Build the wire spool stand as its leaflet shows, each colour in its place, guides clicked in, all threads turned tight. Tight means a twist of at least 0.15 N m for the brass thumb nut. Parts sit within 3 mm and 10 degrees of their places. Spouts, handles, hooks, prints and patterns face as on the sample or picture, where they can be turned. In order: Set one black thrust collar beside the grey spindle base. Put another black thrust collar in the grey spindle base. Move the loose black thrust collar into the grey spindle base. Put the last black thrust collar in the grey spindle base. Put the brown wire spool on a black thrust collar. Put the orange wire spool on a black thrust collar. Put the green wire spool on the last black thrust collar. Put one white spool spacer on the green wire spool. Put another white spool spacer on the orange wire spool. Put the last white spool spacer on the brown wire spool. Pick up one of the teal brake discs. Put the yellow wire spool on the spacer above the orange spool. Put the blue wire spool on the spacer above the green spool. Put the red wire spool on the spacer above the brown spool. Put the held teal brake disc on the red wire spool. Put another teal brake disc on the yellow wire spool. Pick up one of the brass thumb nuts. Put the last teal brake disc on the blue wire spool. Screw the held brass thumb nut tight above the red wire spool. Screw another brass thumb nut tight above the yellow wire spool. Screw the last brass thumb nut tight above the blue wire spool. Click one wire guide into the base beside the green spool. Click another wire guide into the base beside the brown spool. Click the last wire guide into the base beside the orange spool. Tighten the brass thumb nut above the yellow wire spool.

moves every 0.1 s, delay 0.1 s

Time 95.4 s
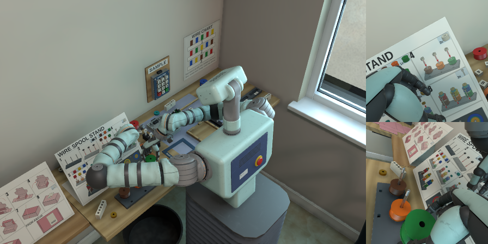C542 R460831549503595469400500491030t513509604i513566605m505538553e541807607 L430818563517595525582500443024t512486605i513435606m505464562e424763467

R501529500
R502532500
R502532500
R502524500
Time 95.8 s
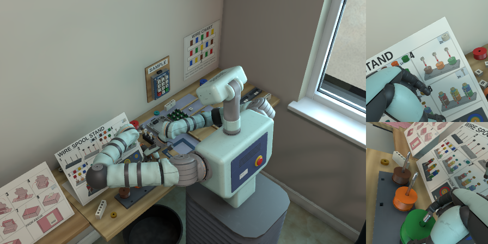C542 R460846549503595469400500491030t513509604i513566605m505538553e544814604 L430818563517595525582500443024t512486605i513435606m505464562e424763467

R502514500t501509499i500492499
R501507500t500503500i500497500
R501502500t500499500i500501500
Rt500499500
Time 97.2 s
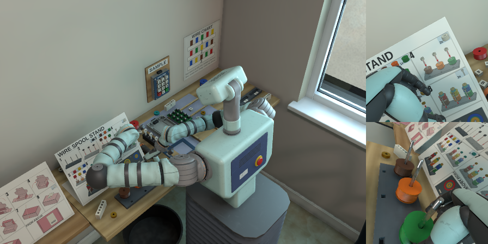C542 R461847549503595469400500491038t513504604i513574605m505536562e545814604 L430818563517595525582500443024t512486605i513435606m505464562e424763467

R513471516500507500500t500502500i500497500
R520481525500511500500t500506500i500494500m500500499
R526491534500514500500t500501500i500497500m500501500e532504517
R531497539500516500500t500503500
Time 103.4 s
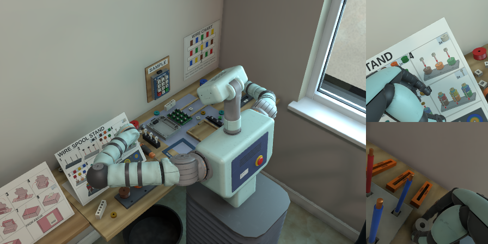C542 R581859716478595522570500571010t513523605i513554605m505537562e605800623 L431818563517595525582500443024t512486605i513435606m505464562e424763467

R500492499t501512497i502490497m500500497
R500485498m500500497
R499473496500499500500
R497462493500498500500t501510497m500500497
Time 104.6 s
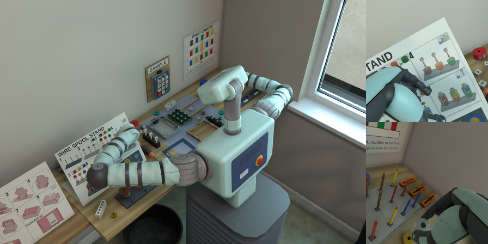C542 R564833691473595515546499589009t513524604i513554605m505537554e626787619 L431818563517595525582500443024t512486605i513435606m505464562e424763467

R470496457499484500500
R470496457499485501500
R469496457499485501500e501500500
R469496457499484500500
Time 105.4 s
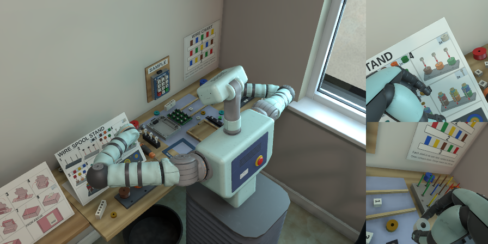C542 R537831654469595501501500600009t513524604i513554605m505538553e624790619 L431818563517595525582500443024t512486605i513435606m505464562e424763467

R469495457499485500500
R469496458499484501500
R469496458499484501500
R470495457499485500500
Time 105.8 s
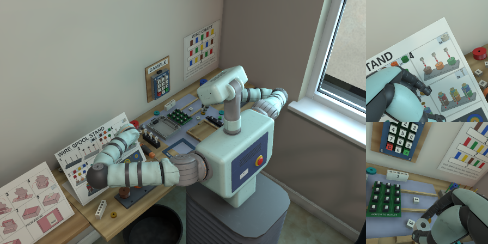C542 R523830635470595493477500597009t513524604i513554605m505538553e615797621 L431818563517595525582500443024t512486605i513435606m505464562e424763467

R470495458500485500500
R470495458500484501500
R470495458500484501500t502510497i501490497
R470496458499485500500
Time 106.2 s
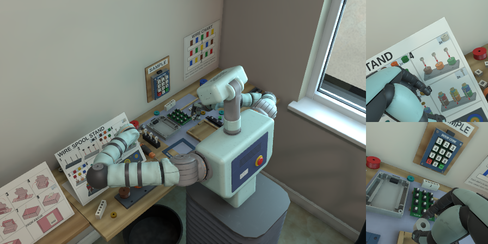C542 R510828616472595487455499589009t513524604i513554605m505538553e600804623 L431818563517595525582500443024t512486605i513435606m505464562e424763467

R471496458499485500500
R470495458500485500500
R470495458500485500500
R471496458499485501500
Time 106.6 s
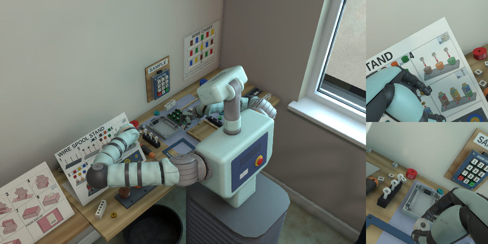C542 R496827598477595481436500577009t514524604i513554605m505538553e581809622 L431818563517595525582500443024t512486605i513435606m505464562e424763467

R471495458499485501500
R470495458500485500500
R470495458500485500500
R471495458499485501500
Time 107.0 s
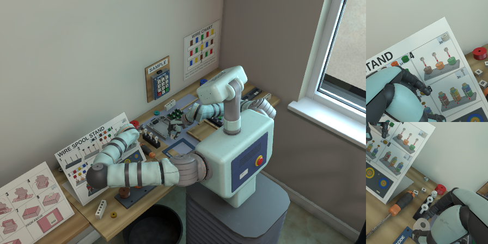C542 R483826579482595476420500560009t514524604i513554605m505538553e562811617 L430818563517595525582500443024t512486605i513435606m505464562e424763467

R471496459499485501500
R471496459499485501500
R472495460499485500500
R473496463500486500500
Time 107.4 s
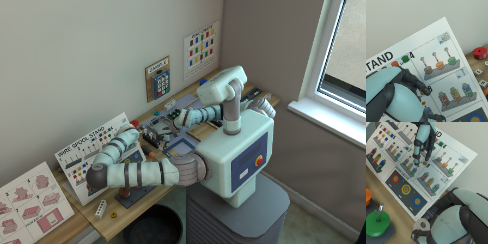C542 R469825560488595472408500540009t514524604i513554605m505538553e546809609 L430818563517595525582500443024t512486605i513435606m505464562e424763467

R479500471500490501500
R486504480499493501500
R493508490499496501500
R499510497t500509498i501492498
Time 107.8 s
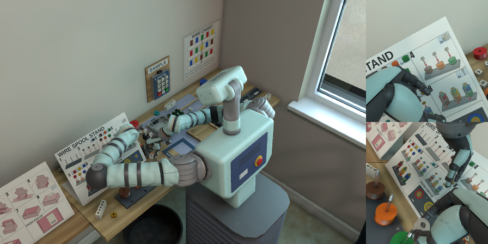C542 R461826548493595471403500526009t514524604i513554605m505538553e539809603 L430818563517595525582500443024t512486605i513435606m505464562e424763467

R501506500t500505499i500495499
Rt500504499i500496499m500500501
Rm500499502
hold
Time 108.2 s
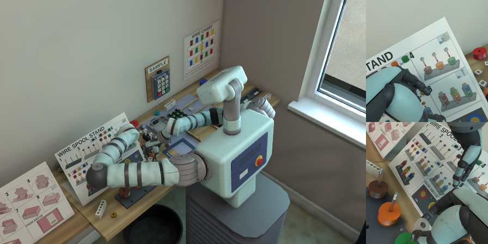C542 R460828548492595470403500526010t514524604i513554605m505538553e539810603 L430818563517595525582500443024t512486605i513435606m505464562e424763467

Rm500500502
hold
R502499501
R503499501
hold
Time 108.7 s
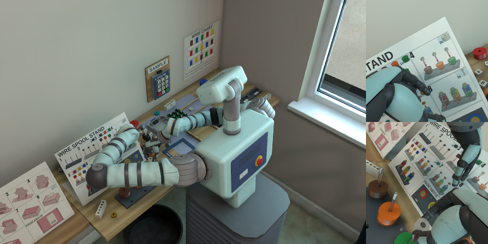C542 R461829548492595470403500526010t514524604i513555605m505537555e540810603 L430818563517595525582500443024t512486605i513435606m505464562e424763467

hold
hold
R502500500
R502502500
R502504500
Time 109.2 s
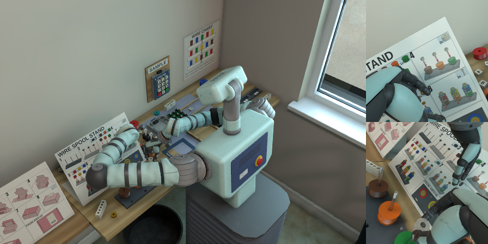C542 R461829548492595470403500526010t514524604i513555605m505537555e540811603 L430818563517595525582500443024t512486605i513435606m505464562e424763467

R501505500
R501506500
R501507500
R502514500
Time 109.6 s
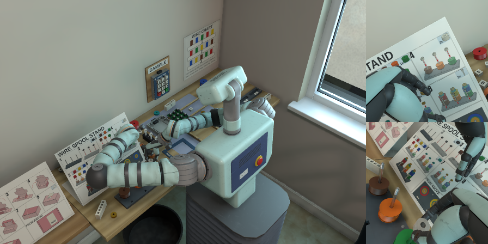C542 R461833548492595470403500526010t514524604i513555605m505537555e541812602 L430818563517595525582500443024t512486605i513435606m505464562e424763467

R502520500
R501522500t499504499
R501522500
R502516500
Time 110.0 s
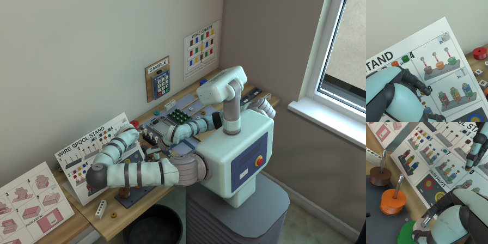C542 R461843548492595470403500526010t513524604i513555605m505537555e545817601 L430818563517595525582500443024t512486605i513435606m505464562e424763467

R502510500t500503499i501496499
R501504500t500501500i500499500
R501501500t500499500i500501500
hold
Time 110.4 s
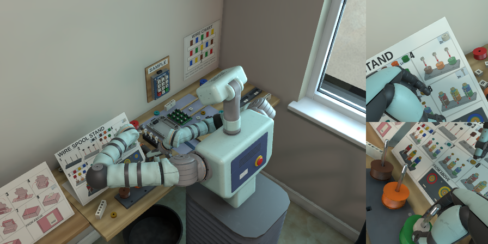C542 R461846548492595470403500526011t513523604i513555605m505537555e546818600 L430818563517595525582500443024t512486605i513435606m505464562e424763467

Rt501498500i500502500
Rt501497500i500503500
Rt500496500i500504500
Ri500504500m500500502
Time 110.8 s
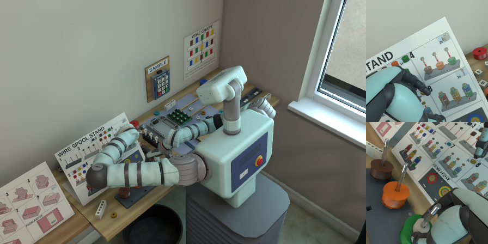C542 R461846548492595470403500526016t513520604i513559605m505537556e546818600 L430818563517595525582500443024t512486605i513435606m505464562e424763467

Rm500499504
R502495501t500497500i500503500m500500505
R502489501m500500504
R506486507m500500503
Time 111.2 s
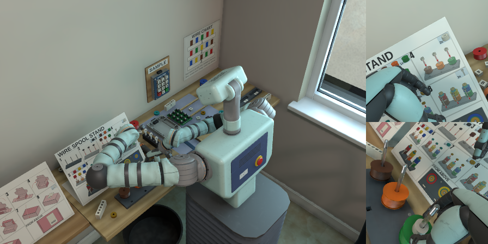C542 R461844548492595470403500526020t513517604i513562605m505537561e545817600 L430818563517595525582500443024t512486605i513435606m505464562e424763467

R512487516
R519490527500501500500
R525494537500502500500
R529498543500503500500e538493528
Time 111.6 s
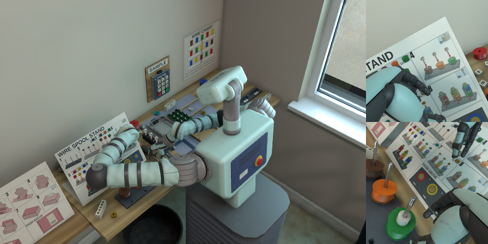C542 R468841560491595470404500527021t513516604i513563605m505537562e554816609 L430818563517595525582500443024t512486605i513435606m505464562e424763467

R530499545500503500500
R531499544500503500500
R530499544500502500500
R530499544500502499500
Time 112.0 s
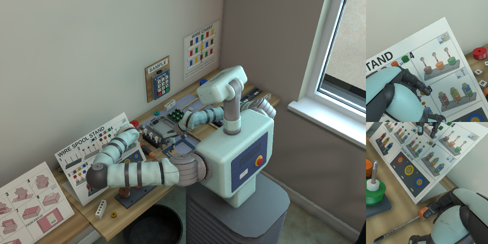C542 R482841580490595471405499531021t513516604i513563605m505537562e574811619 L430818563517595525582500443024t512486605i513435606m505464562e424763467

R530499544500503499500
R530499544500503500500
R530499544500503500500
R530499544500503500500
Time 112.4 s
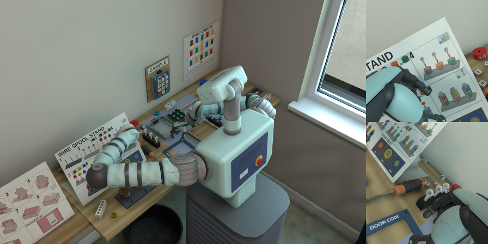C542 R495841600489595471407500536021t513516604i513563605m505537562e593803625 L431818563517595525582500443024t512486605i513435606m505464562e424763467

R531499543
R533499541500502500500
R535499540500503500500
R536499538500503499500
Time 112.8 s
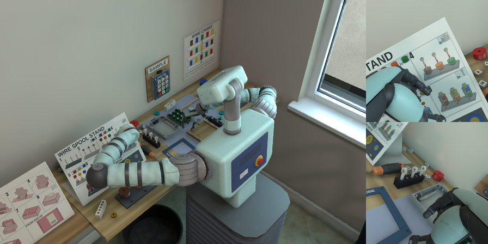C542 R509841619487595471408500539021t513516604i513563605m505537562e610791626 L431818563517595525582500443024t512486605i513435606m505464562e424763467

R538499537501503499500
R540499535501503500500
R542499532500503500500
R544498530500503500500
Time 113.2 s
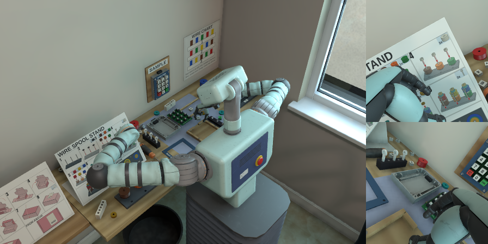C542 R526841635486595472410500543021t513516604i513563605m505537562e623778623 L431818563517595525582500443024t512486605i513435606m505464562e424763467

R545499528500503499500
R547499525500502499500
R548499523500502500500
R548499522500503500500
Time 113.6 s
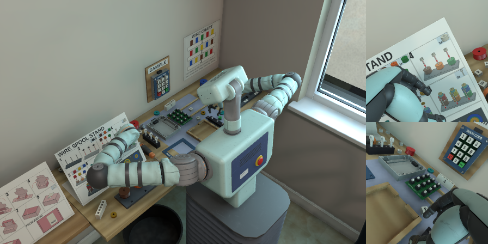C542 R547841647485595472412500547021t513516604i513563605m505537562e632767617 L431818563517595525582500443024t512486605i513435606m505464562e424763467

R548499522
R549499522501502500500e516499486 Le500501502
R549499521501503500500e517508485 Le500501502
R549499520500503499500e518519483
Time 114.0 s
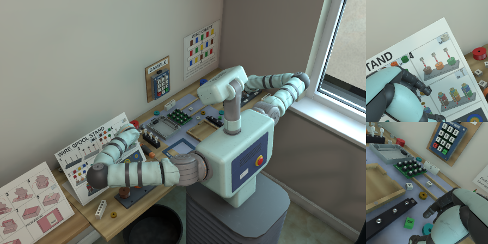C542 R568841658484595474414499551021t513516604i513563605m505537562e639766611 L431818563517595525582500443024t512486605i513435606m505464562e424764467

R549499521500502499500e516528482
R549499521500502499500e510527487
R548500521500503499500e505526490
R547503520500503500500e500524495
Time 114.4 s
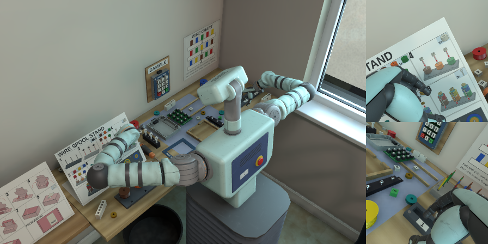C542 R590840668483595474416499554021t513516604i513563605m505537562e645778604 L431818563517595525582500443024t512486605i513435606m505464562e424764467

R544508519500502500500e494524500
R536516516500502499500e489526505
R523527510
R512529505
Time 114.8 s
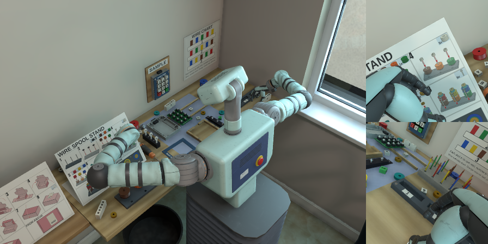C542 R606848675481595475418499557021t513516604i513563605m505537562e641788605 L431818563517595525582500443024t512486605i513435606m505464562e424764467

R503521501
R499511499500500499500
R499504498
hold
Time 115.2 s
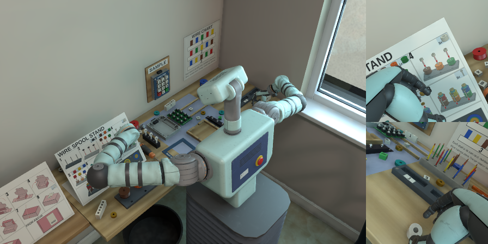C542 R607855676482595474418500557021t513516604i513563605m505537562e638793606 L431818563517595525582500443024t512486605i513435606m505464562e424764467

hold
hold
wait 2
R499497497
hold
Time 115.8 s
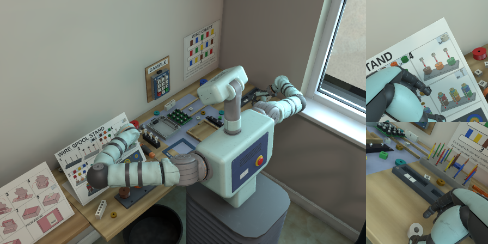C542 R607855676482595474418500557021t513516604i513563605m505537562e638793606 L431818563517595525582500443024t512486605i513435606m505464562e424764467

hold
hold
R499502499t500501501i500498500
R498506498t500505500i500494499m500500499
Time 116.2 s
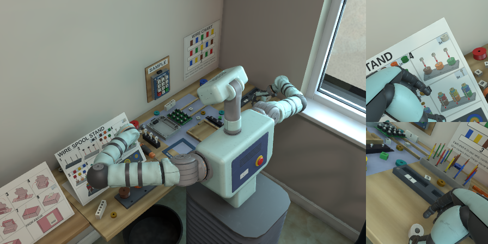C542 R607855675482595474418500557021t513516604i513563605m505537562e638793606 L431818563517595525582500443024t512486605i513435606m505464562e424764467

R499508498t500501500i500499500m500500501
R500507499t500504499i500496499m499500500
R500504499t500501500i500499500m500500501
R500501499t500504500i500496500
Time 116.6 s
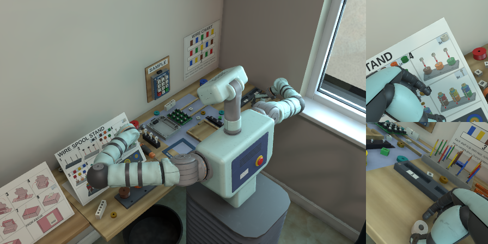C542 R607859675482595474417500557015t513520604i513559605m505537562e637795606 L431818563517595525582500443024t512486605i513435606m505464562e424764467

hold
Rt500504500i500496500
Rt500503500i500496500
Rt500503500i500496500
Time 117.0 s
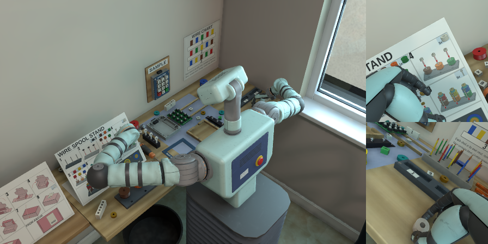C542 R607859675482595474418500557011t513523604i513555605m506537563e636796607 L431818563517595525582500443024t512486605i513435606m505464562e424764467

Rt500502499i500498499m500500499
Rt500506498i501494498m500500498
Rt501510497i502491497m500500497 L501498498t500498500i500502500
R500493498 L503496496500501500500t501494499i501506499m500500499
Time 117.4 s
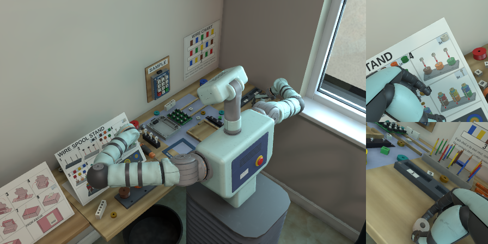C542 R607859675482595474418500557009t513524604i513554605m506537561e636796607 L431818563517595525582500443024t512486605i513436606m505464562e424764467

R499487498i501491498m500500497 L506494492500502500500t500499500i500501500m500499500
R497478498 L512491487500504500500m500500501
R492469497m500500497 L515488483500506500500m500500501
R482466494 L513490485500505500500
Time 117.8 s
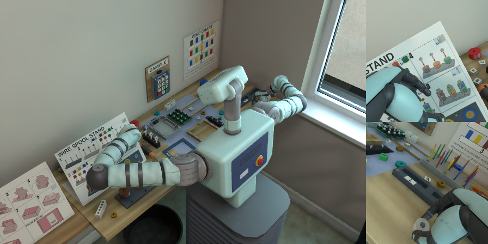C542 R605850675483595475418500557009t513524604i513554605m506537558e640790605 L435815558518595524579500438022t513484605i513437606m505464563e425761462

R473466493 L508493490500503499500
R470474493m500500497 L503496495
R471482493e501486504
R478489495e500488503
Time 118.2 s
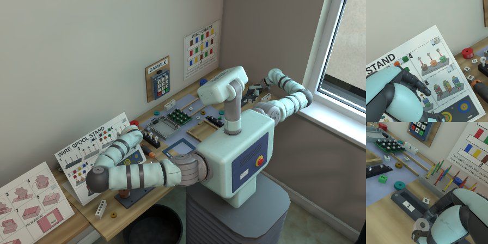C542 R592839672483595475418500557009t513524604i513554605m506537554e643782605 L438813556520595524577500436022t513485605i513437606m505464563e425759460

R488493496e499495503
R495496497m500501499
R499497498
hold
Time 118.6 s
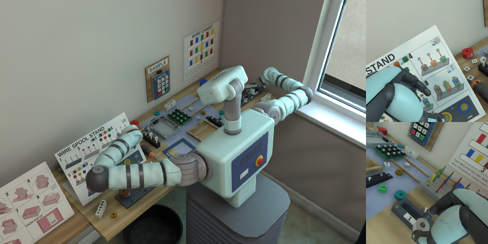C542 R589838672483595474418500557009t513524604i513554605m506538553e643780606 L438813556520595523577500436022t513485605i513437606m505464563e425759460

hold
hold
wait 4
R500496499 L500496498
R500489499e499503498 L500489498501500501500e502498498
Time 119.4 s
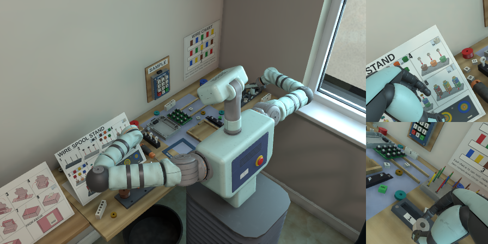C542 R589838672482595474418500557009t513524604i513554605m506538553e643780606 L438813556520595523577500436022t513485605i513437606m505464563e425759460

R500480499e499501496 L500480498e503495497
R500474498e499494497 L501475498e504491497
R501475497e499490498 L501476498e503489499
R500478498e499489499 L500479499e503488499
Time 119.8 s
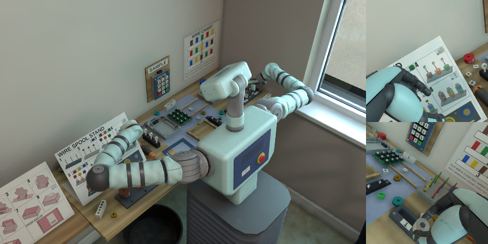C542 R589828672482595475417500556009t513524604i513554605m506538553e643778604 L438803556519595524577501436022t513485605i513437606m505464563e427755458

R499481499e498489499 L499483499e503490499
R499480500e498488499 L499481499e503489499
R500482499e498488499 L500482499e503489499
R501484498e498489499 L501485499e503491500
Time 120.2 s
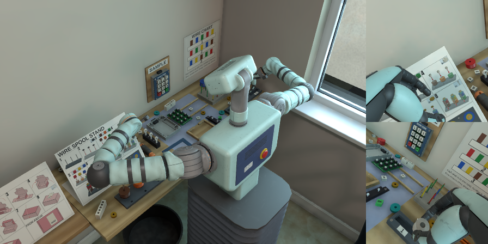C542 R589820672482595474418500557009t513524604i513554605m506538553e642773604 L438795556519595524577501436022t513485605i513437606m505464563e428750458

R500486499e496490499 L500487499500500500500e503493500
Re496495500 Le502499500
hold
hold
